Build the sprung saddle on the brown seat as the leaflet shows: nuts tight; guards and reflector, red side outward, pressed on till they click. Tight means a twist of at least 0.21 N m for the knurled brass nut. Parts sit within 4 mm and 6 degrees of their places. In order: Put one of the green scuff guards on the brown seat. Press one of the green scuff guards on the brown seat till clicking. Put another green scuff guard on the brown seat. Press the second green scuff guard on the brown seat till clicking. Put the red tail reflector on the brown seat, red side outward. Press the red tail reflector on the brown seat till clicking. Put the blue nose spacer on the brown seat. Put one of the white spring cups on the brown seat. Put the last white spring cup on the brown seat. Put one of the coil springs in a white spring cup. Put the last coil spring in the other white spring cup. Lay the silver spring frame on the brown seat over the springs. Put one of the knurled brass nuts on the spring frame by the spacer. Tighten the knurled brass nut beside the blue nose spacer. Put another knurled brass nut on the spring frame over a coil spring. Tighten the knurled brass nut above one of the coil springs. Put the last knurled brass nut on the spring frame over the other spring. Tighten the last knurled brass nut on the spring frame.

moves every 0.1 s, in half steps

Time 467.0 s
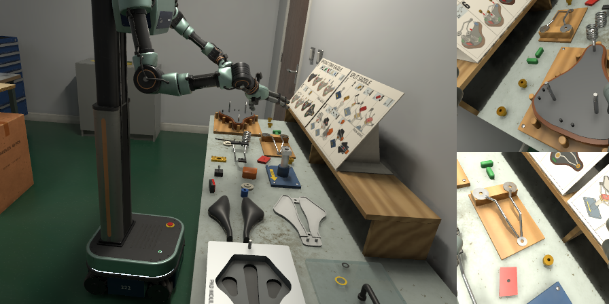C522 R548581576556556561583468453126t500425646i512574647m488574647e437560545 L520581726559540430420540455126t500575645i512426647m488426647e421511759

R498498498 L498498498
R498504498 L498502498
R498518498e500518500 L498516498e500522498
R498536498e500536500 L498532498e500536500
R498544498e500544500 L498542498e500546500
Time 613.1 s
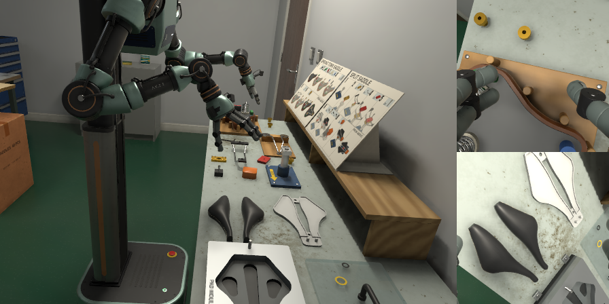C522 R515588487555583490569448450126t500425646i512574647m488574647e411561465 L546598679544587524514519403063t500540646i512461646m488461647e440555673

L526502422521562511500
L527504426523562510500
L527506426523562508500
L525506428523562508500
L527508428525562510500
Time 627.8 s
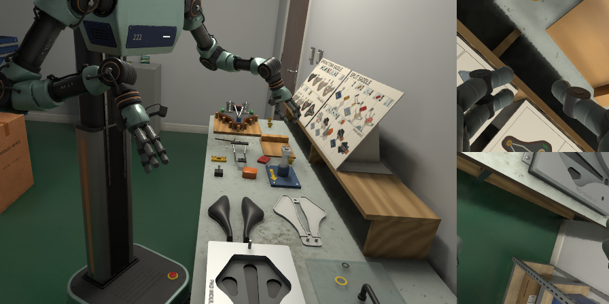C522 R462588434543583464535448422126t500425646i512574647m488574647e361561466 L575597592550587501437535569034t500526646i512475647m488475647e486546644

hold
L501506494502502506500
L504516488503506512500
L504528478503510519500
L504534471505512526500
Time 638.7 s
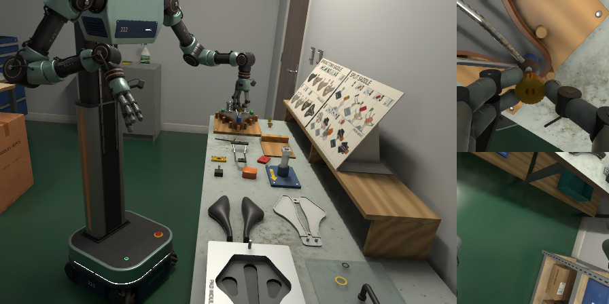C522 R431588508543583464535448422126t500425646i512574647m488574647e330561541 L526608665499600500560500420019t500518645i512483646m488481647e460553709

hold
hold
L497504502
L497510507
L499512506499498498500
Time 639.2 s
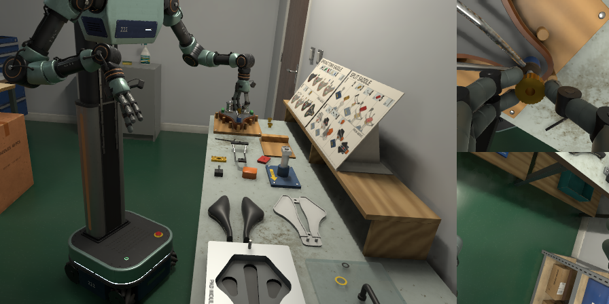C522 R431588508543583464535448422126t500425646i512574647m488574647e330561541 L526609666500600500560500420019t500518645i512483646m488481647e459553709

L498512501
L497514499
L496512501
L497510502
hold
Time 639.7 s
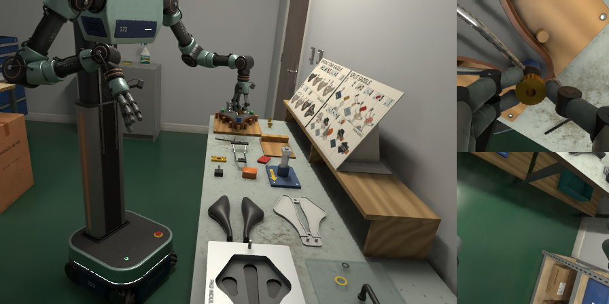C522 R430588508543583464535448422126t500425646i512574647m488574647e330561542 L526611665501600500561499420019t500519645i512484646m488482646e458554708

hold
L497502502
L497494502
L497488502
L497482502
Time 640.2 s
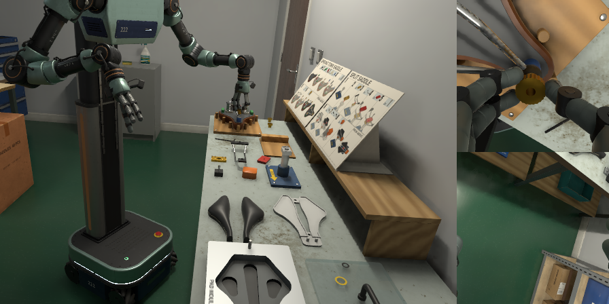C522 R431588508543583464535448422126t500425646i512574647m488574647e330561541 L526610666500600500561500421019t500518645i512483646m488481646e459553709

hold
hold
hold
hold
L498506501
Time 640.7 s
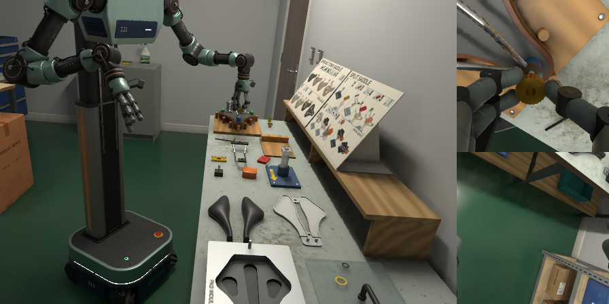C522 R431588508543583464535448422126t500425646i512574647m488574647e330561541 L525609666500600500561500421019t500518645i512483646m488481646e459552710

L498514501
L498516501
L497514499
hold
L498502501
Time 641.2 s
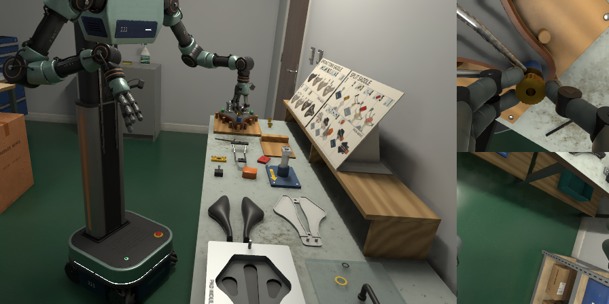C522 R431588508543583464535448422126t500425646i512574647m488574647e330561541 L525613666500600500561500421019t500518645i512484646m488481646e458554708

hold
hold
L498498501500548500500
L498498501501594502500
L498498501502614499500
L499498503500616500500
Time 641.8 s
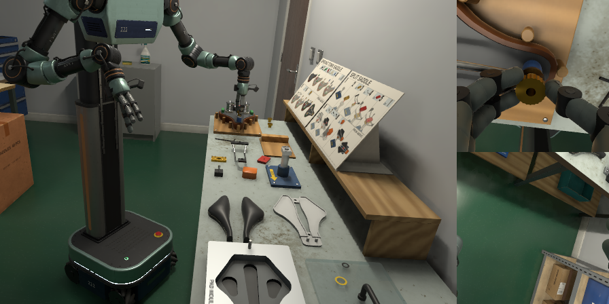C522 R431588508543583464535448422126t500425646i512574647m488574647e330561541 L525613666500600500501500400019t500519645i512484646m488481646e458555708

L498498504500618500500
L499498503500618500500
L498498501500614500500
L499498503500614500500
L501498502500614500500
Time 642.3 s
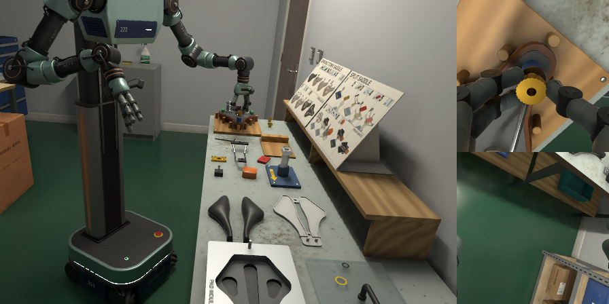C522 R431588508543583464535448422126t500425646i512574647m488574647e330561541 L525613666500600500413500451019t500519645i512484646m488482646e458554708

L501498502500614500500
L501498502500614500500
L501498502500616500500
L503498501500616500500
L503498501499616498500
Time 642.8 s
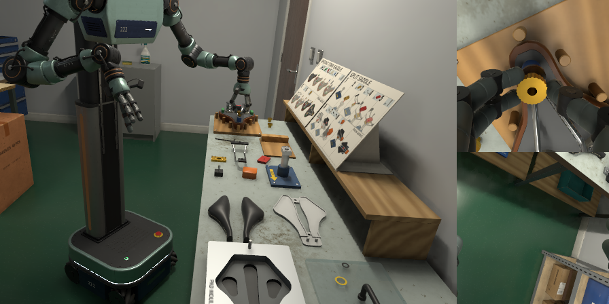C522 R431588508543583464535448422126t500425646i512574647m488574647e330561541 L525613666499600500414499552019t500520646i512484646m488483646e458555708

L502498499499616498500
L502498499500616500500
L502498499500616500500
L502498499500614500500
L501498497500616500500
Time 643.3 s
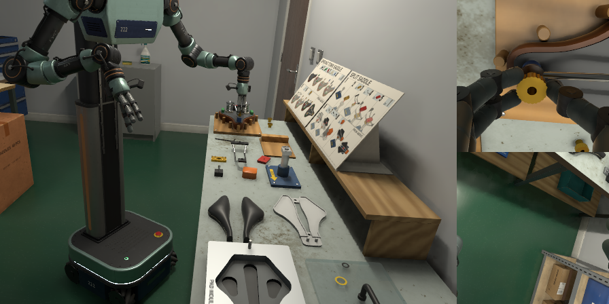C522 R431588508543583464535448422126t500425646i512574647m488574647e330561541 L525613666500600501503499600019t500520645i512484646m488483646e458554708

L501500497500616500500
L501498497499616498500
L501498497499616498500
L501498497500616500500
L501498497500616500500
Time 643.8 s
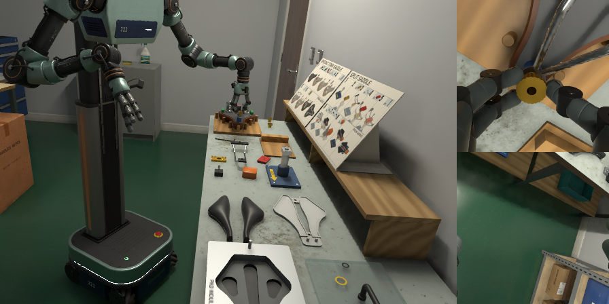C522 R431588508543583464535448422126t500425646i512574647m488574647e330561541 L525613666500600501589500546019t500519645i512483646m488483646e458554708

L499498498500616500500
L499498498500616500500
L499500498500614500500
L499498498500582500500
L499498498500534500500
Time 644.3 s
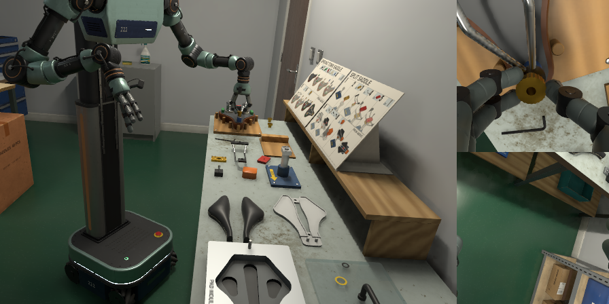C522 R431588508543583464535448422126t500425646i512574647m488574647e330561541 L526613666500600500592500461019t500519645i512483646m488482646e458554708

L497498499500508500500
L497498499
Lt500488496i500508497m500509498
Lt500495498i500504499m500504499
Lt500501500i500499500m500499500
Lt500502500i500498500m500498500
Lt500503500i500497500m500497500
Lt500503500i500496500m500496500
hold
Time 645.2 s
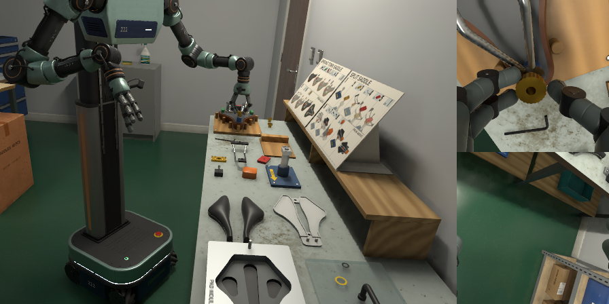C522 R431588508543583464535448422126t500425646i512574647m488574647e330561541 L526613666500600500592500460026t500523646i512481646m488479647e458555708

Li500496501m500499500
Lt500501500
L498496501
L498492501i500496501
L498490501500466500500i500497500
L497494499500420500500
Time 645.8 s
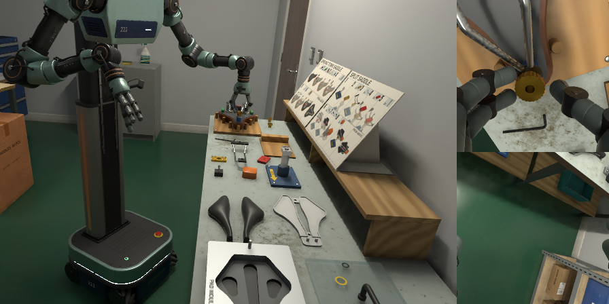C522 R431588508543583464535448422126t500425646i512574647m488574647e330561541 L525612666500600500595500468030t500524646i512477647m488477647e458554708

L497498499500392500500
L498498501499386498500m500499500
L498498501499382498500
L498498501500386500500
L498498501500386500500
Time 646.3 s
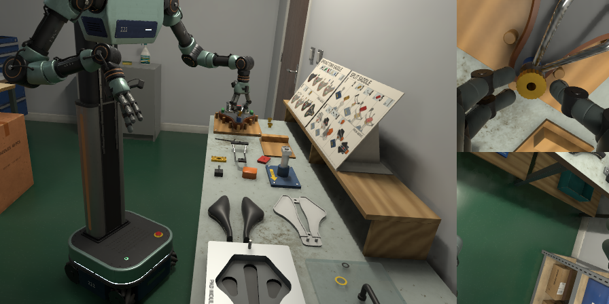C522 R431588508543583464535448422126t500425646i512574647m488574647e330561541 L525612666500600500576500565031t500524646i512476647m488477647e458554709

L498498501500384500500
L497498499500384500500
L497498499500384500500
L497498499500386500500
L498498501499384498500
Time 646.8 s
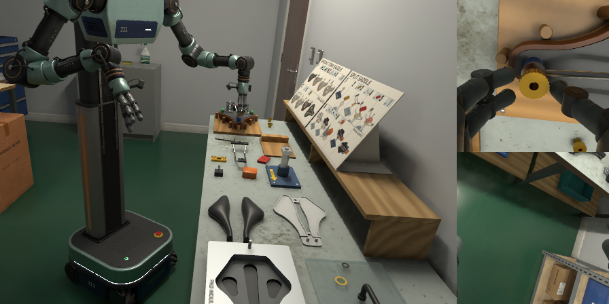C522 R431588508543583464535448422126t500425646i512574647m488574647e330561541 L525612666500600500479500598031t500524646i512476647m488476647e458554708

L498498501499384498500
L498498501500384500500
L497498499500386500500
L497498499500384500500
L497498499500382500500
